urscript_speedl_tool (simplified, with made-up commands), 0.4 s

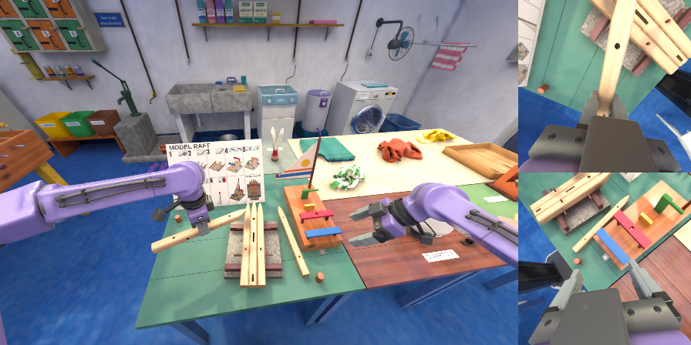R 295 471 300, -50 84 20, 38 0 92, 85. L -177 483 313, 0 100 0, 45 0 -89, 25. Base. Head -2 39. Camera 655, 0 63 77, 100 0 0

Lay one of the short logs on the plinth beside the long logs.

right: speedl(in_tool([0.000, 0.000, 0.000, 0.00, 0.00, 0.00]), a=5)
right: rq_move(24)
left: speedl(in_tool([0.111, 0.041, 0.056, 0.00, 0.02, -1.25]), a=5)
left: rq_move(253)
set_base([0.000, 0.000, 0.000])
set_head([0.00, 0.00])
